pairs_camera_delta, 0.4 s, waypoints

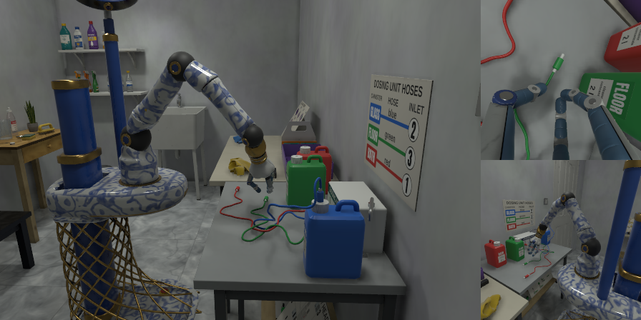R 102 108 1275, 25 74 62, 96 -12 -24, 18, tips 0 -34 146, 8 4 147, -7 4 147. Base. Camera 529, -2 -96 -27

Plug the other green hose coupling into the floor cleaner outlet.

position x=-3 y=+13 z=+32 rotation rx=+7.4 ry=-0.5 rz=+0.2 grip=-1 thumb thumb_x=+0 thumb_y=+0 thumb_z=+0 index index_x=+0 index_y=+1 index_z=+0 middle middle_x=+1 middle_y=+0 middle_z=+0 | base forward=+0 left=+0 turn_left=+0.0
